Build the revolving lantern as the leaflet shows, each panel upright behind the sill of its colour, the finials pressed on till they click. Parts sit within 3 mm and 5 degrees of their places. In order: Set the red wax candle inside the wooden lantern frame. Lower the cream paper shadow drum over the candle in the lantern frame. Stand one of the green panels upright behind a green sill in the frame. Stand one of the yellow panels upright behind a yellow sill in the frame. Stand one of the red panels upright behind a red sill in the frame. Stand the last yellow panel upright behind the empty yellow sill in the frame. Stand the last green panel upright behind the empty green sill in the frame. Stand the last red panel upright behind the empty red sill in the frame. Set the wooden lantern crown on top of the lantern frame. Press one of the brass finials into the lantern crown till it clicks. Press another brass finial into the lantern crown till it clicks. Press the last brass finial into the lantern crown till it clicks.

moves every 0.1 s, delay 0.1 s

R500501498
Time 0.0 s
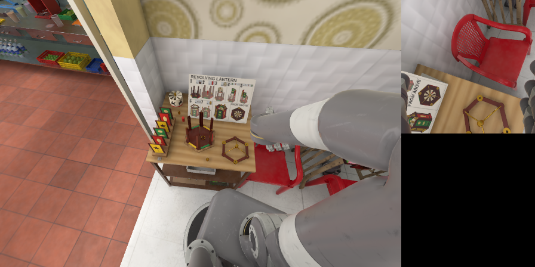C559 R580650349550573547519544412152t500408676i530590678m500590678r470590678e545521252

Ri500503499r500503499
Ri500513494r500513494
R500500499i500521490r500521490
Ri500528482r500528482
Ri500521485r500521485
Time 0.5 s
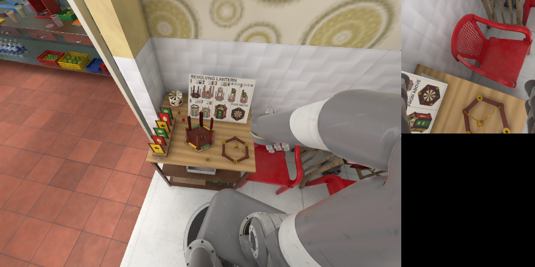C559 R580650349550573547519543412152t500408676i530606671m500590678r470606671e544521252

Ri500512490r500512490
hold
Ri500508494r500508494
Ri500507494r500507494
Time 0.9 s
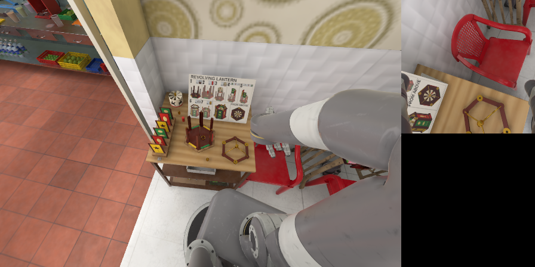C559 R580650349550573547519543412152t500407676i530619662m500590678r470619662e544521252

Ri500505496r500505496 B500500503
Ri500503497r500503497 B500500510
B501500520
B501500530
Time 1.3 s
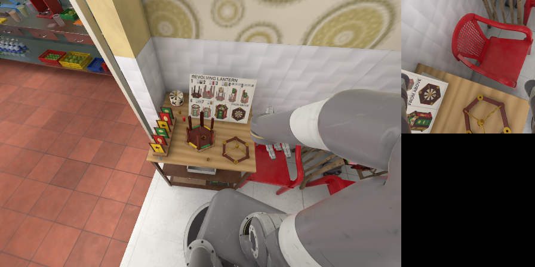C559 R580650349549573547519543412152t500407676i530623659m500590678r470623659e544521252

Ri500504497r500504497 B501500539
R498500498 B502500548
Ri500503497r500503497 B503500556
B502500562
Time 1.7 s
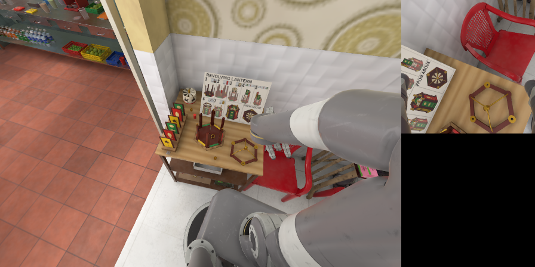C559 R580650349550573547519543412152t500407676i530624657m500590678r470624657e544521252

R498501499 B502500567
B503500572
B503500576
B503501578
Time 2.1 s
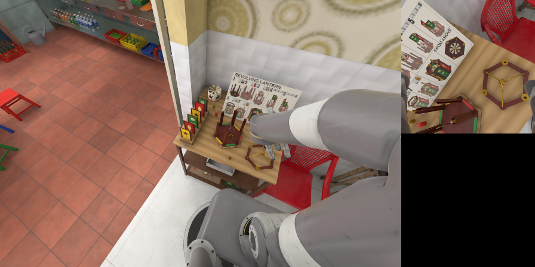C559 R580650349550573547519543412152t500407676i530625657m500590678r470625657e544521252

B503501579
B503501578
B503501576
B502501573
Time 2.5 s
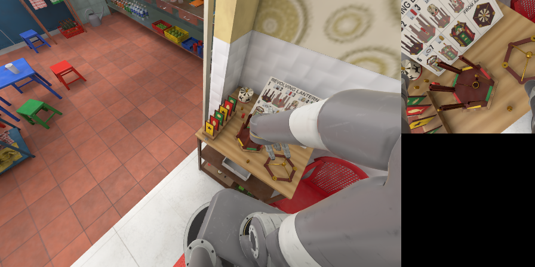C559 R580650349550573547519543412152t500407676i530625657m500590678r470625657e544521252

B502501568
B502501563
B502501557
B502501549
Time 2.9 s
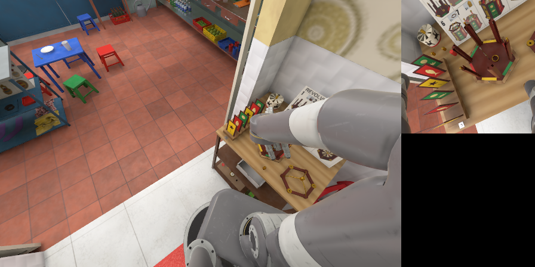C559 R580650349550573547519543412152t500407676i530625657m500590678r470625657e544521253

B502501541
R500500499 B501501532
B500501523
B500501513
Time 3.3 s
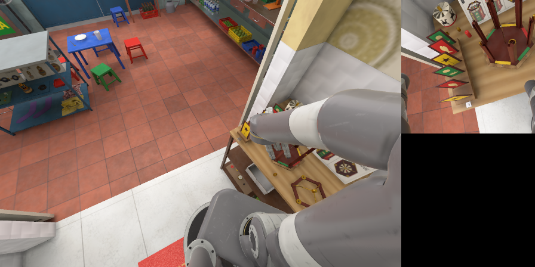C559 R580650349550573547519543412152t500407676i530625657m500590678r470625657e544521252

R500501498
hold
hold
hold
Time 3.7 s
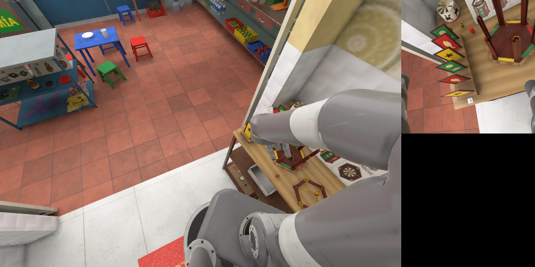C559 R580651349550573547519543412152t500407676i530625657m500590678r470625657e544521252

R499496499501502501500t500507500m500494500 B500500500
R499492499502503503500t500512500m500488500
R499486499503505505500t500511500
R500481499504508506500t500510499m500490499
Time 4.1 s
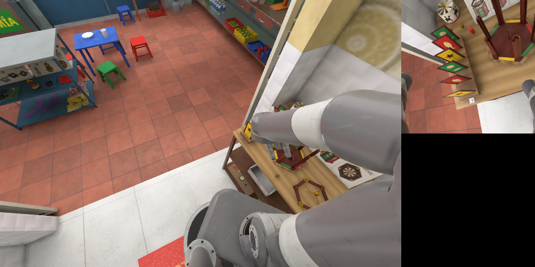C559 R580648349549574546515546412142t500416677i530625657m500581679r470625657e544521248

R501477500505511508500t500508499m500489499
R501475500505512509500t500507500m500489500
R500475500505513509500t500506500m500488500
R500477500505513510500t500507500m500487500
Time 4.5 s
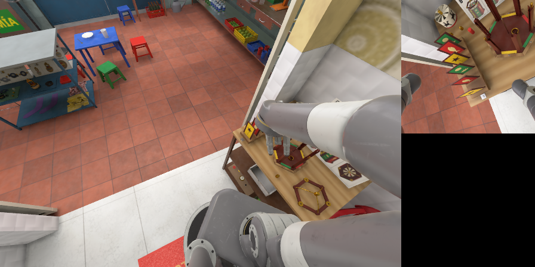C559 R581637349547577544493553415121t500425676i530625657m500569678r470625657e544521238

R500478501505513510500t500507500m500488500
R501478501506513509500t500508499m500488500
R501479500505513509500t500508499m500488500
R501479500505513509500t500509500m500488500
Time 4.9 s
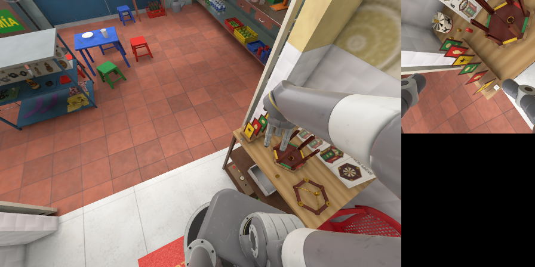C559 R581627349544580541469557424099t500433676i530625657m500555678r470625657e545521232

R502480502505513509500t500509500m500488500
R503481502505514508500t500510500m500488500
R503482502504514508500t500510500m500488500
R503482502504514508500t500510500m500495500
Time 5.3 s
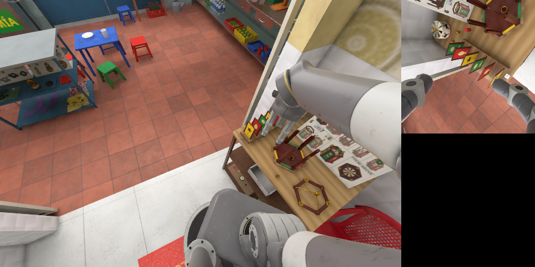C559 R583617351541583538443555439072t500444676i530625657m500539678r470625657e545522230

R503483502505514508500t500510500m500495500
R504483502505514508500t500512500
R505483503504514508500t500512500
R506484504504514508500t500512500
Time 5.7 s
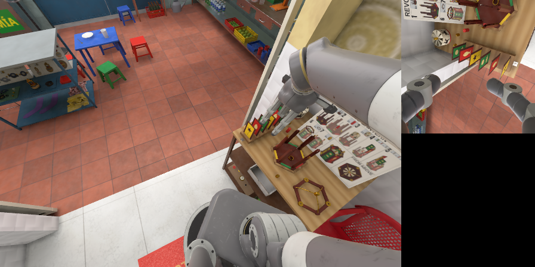C559 R585610352538585535427551455058t500454676i530625657m500535678r470625657e545522230

R507486505504514508500t500502499i500499501m500494499r500499501
R507486505504515508500t500507498i500494505m500485496r500494505
R508487505503515507500t500502500i500500501m500498500r500500501
R509489506503515507500t500508499i500497502m500494499r500497502
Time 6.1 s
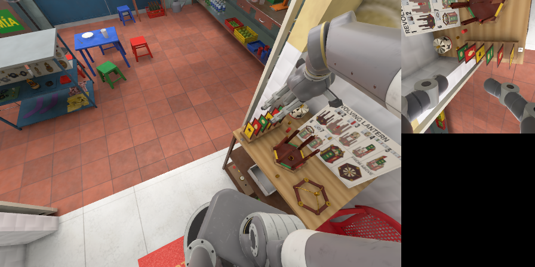C559 R588604355535588532413543476041t500462675i530622659m500526676r470622659e545521234

R511491508504515507500t500502501i500503497m500509502r500503497
R511493508504515507500
R512495508503514507500i500503498
R513497508503515507500
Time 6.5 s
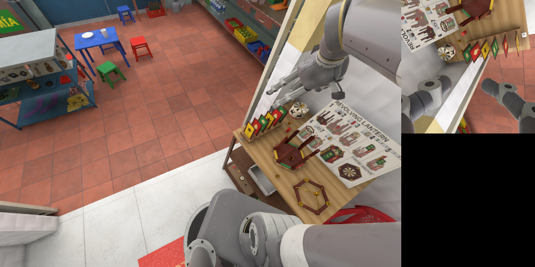C559 R594600359531591528405532502045t500465676i530624657m500532678r470624657e546521241

R513499509503515506500
R512501509503515506500
R512504508503515506500
R512505508502515507500
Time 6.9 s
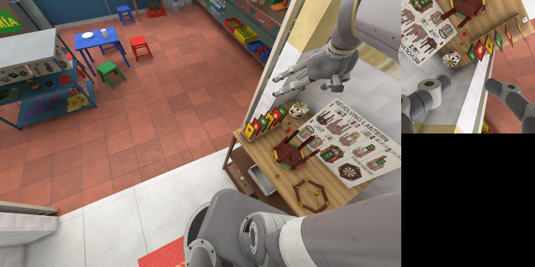C559 R599600363528593525405523523046t500464676i530625657m500533678r470624657e547521250

R512506508502515506500
R512507508503516506500
R511508507503516506500
R511508507502515505500
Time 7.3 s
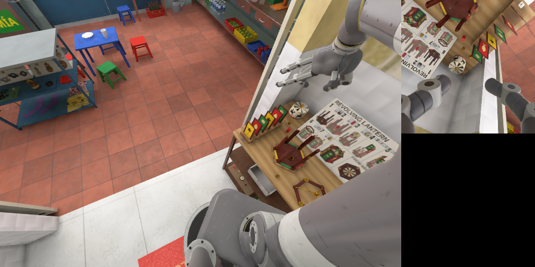C559 R605602367524595522412512547046t500464676i530625657m500533678r470624657e549522258

R511509507502515505500
R510509507502516505500
R510510507501516505500
R511510507502516505500
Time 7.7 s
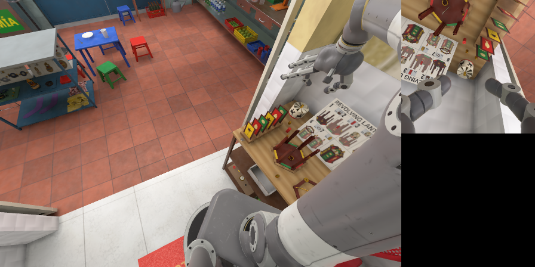C559 R610606371521596518426504567046t500464676i530625657m500533678r470624657e552524267

R511511507502516505500
R510511506501516505500
R510512506501516505500
R510513507501516505500
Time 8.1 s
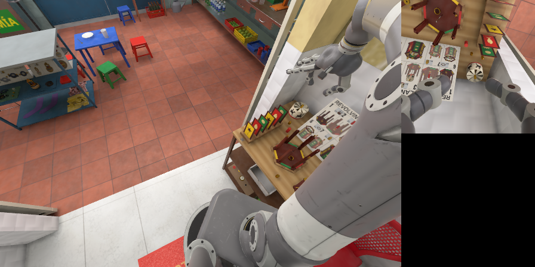C559 R616612375517598514448497585046t500464676i530625657m500533678r470624657e554528276

R510513506501516504500
R510513506501516504500
R509513506500516504500
R509514506500516504500
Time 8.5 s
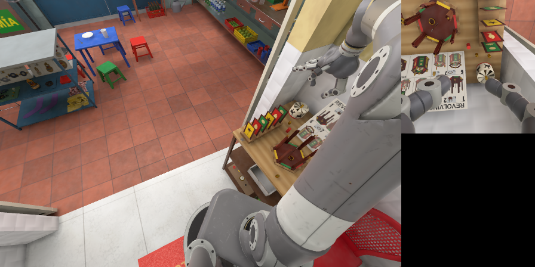C559 R620617378514598511468494595046t500464676i530625657m500533678r470624657e558532285

R509515507501516503500
R509515506500516503500e510522534
R509516505500516504500
R509517506500516503500
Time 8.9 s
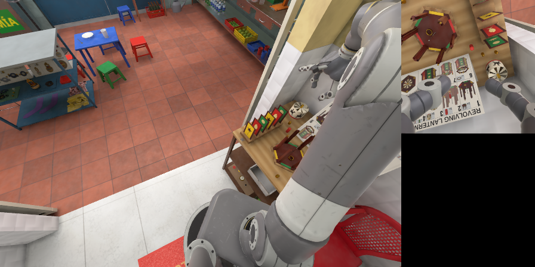C559 R625623381510599507493493600046t500464676i530625657m500533678r470624657e560537294

R510518506500517503500
R509518506500517503500
R509520505499516503500
R509521505499516503500
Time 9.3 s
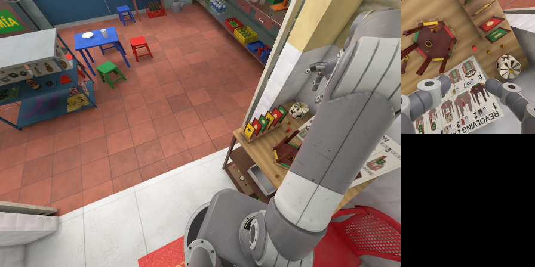C559 R629631385507600504520495598046t500464676i530625657m500533678r470624657e564544302

R509522506499516503500
R509523506499516502500
R508525505499516502500
R508524504499515501500
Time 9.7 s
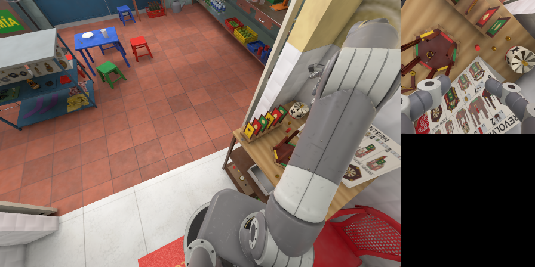C559 R633641388503600500544499590046t500464676i530625657m500533678r470624657e568553310

R504515502500509501500
R500505499
hold
hold
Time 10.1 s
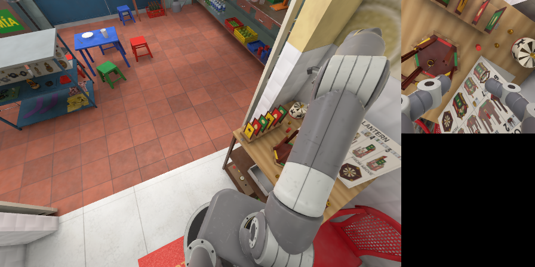C559 R635647389501600499554500584046t500464676i530625657m500533678r470624657e570556312

hold
hold
R498500498
R498500497
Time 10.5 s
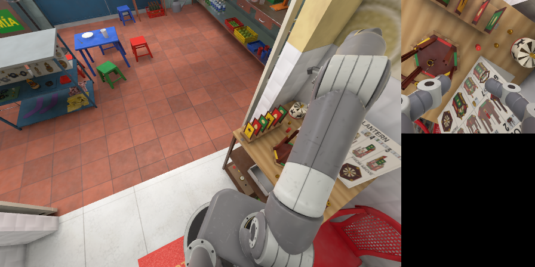C559 R635646389501600499554500584046t500464676i530625657m500533678r470624657e570556312

R498500498
hold
hold
hold
R505520502
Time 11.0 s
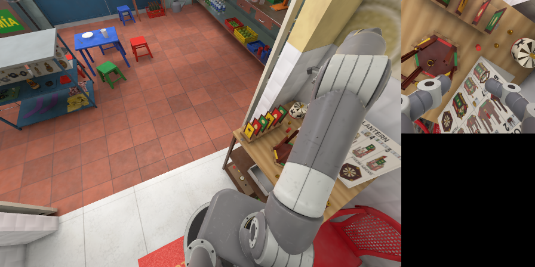C559 R635646389501600499554500584046t500464676i530625657m500533678r470624657e570556312

R511539506499501499500
R512549507
R510549506
R508549503
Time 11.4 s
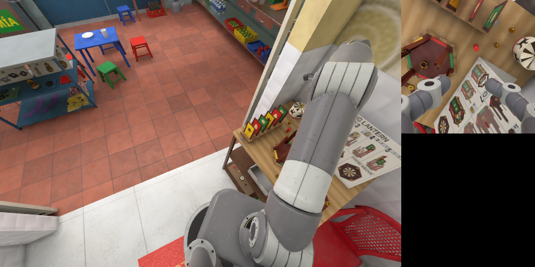C559 R639663392502600498554501584046t500464676i530625657m500533678r470624657e575567318

R507550503
R506551503
R504551502e513545516
R503550500e511546515
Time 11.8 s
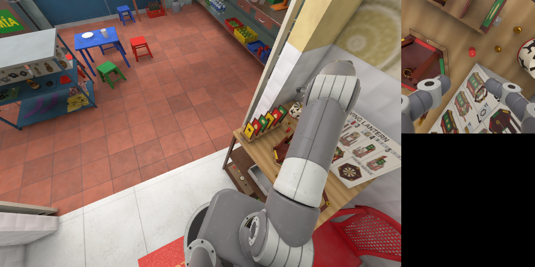C559 R643688395502600498554501584046t500464676i530625657m500533678r470624657e580580324

R502549499
R501545499
R500539499
R500529498
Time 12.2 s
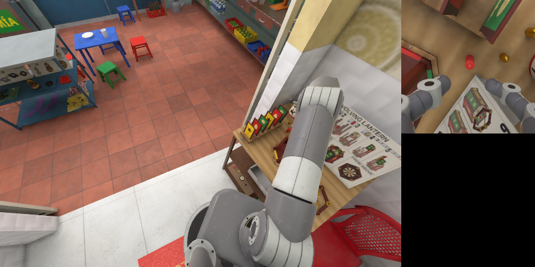C559 R644706395502600498554501584046t500464676i530625657m500533678r470624657e582593327

R499519498
R499509498
R498502498501500500500
hold
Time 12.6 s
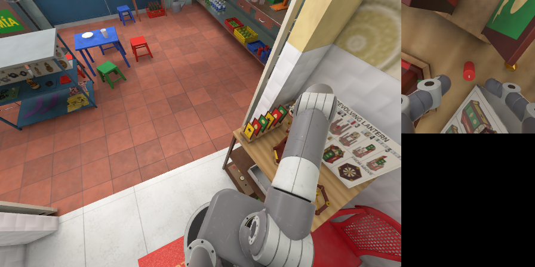C559 R644713395502600498554500584046t500464676i530625657m500533678r470624657e583595328

hold
R500505498t500504500m500496500
R500509498t500505500
R500512497t500505500m500496500
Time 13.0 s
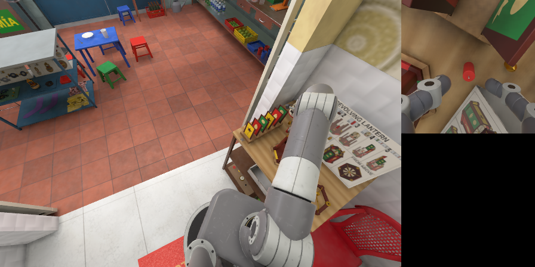C559 R644714395502600499554500584043t500466676i530625657m500532678r470624657e584597328

R500512498t500505500m500496500
R500512498t500505500m500496500
R499510498t500505500m500496500
R499506498t500505500m500496500
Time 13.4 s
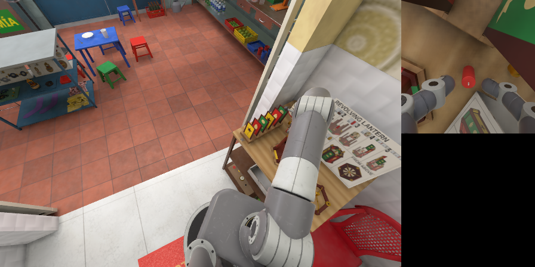C559 R644719395502600498554500584033t500472676i530625657m500527678r470624657e585601328

R499503498t500505500m500496500
Rt500505500m500496500
Rt500505500m500496500
Rt500505500m500496500
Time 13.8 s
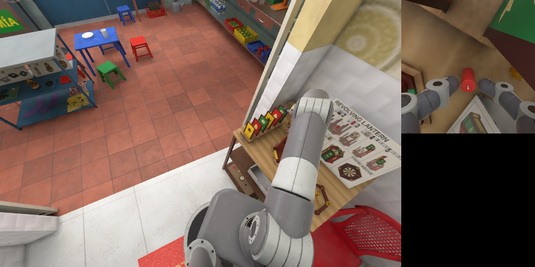C559 R644721395502600499554500584023t500477676i530625657m500523678r470624657e585601328

Rt500505500m500496500
Rt500505500m500496500
Rt500501499m500497499r500500501
R499494498t500504498i500497502m500492497r500498502
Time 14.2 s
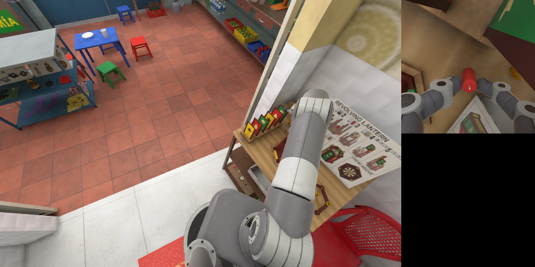C559 R644721395502600499554500584017t500481676i530625657m500521678r470624657e585601328

R499487497t500507497i500493506m500486495r500493506
R499477497500501500500t500509497i500492506m500486495r500493506
R498469497500502500500t500509497i500492506m500486495r500492506
R498460496500503500500i500492506r500492506
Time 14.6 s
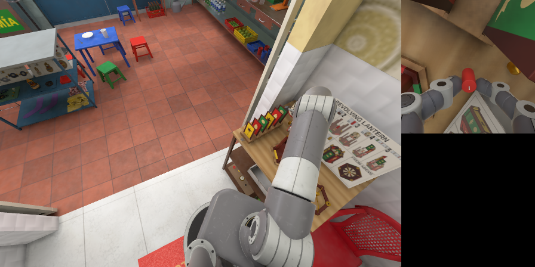C559 R644713395502600499555500583015t500481676i530618663m500519677r470619662e584594327

R498455493499504501500t500509497i500492505r500492506
R497452490499505501500i500492505r500492505
R497453487499505501500i500492505r500492505
R496454482499505501500i500492505r500492505
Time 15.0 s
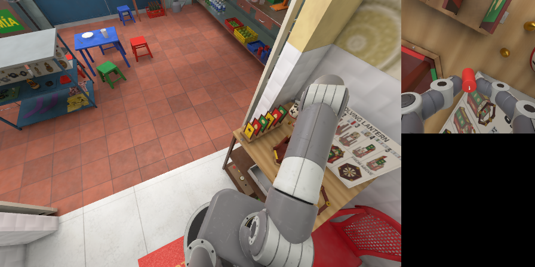C559 R644693392501600499561500580014t500481675i530608669m500519677r470609668e580579323

R495457477499506501500i500492505r500492505
R494460472498506501500i500492504r500492505e492481492
R492465466498505501500i500493503r500493504e490480491
R491472461499505501500
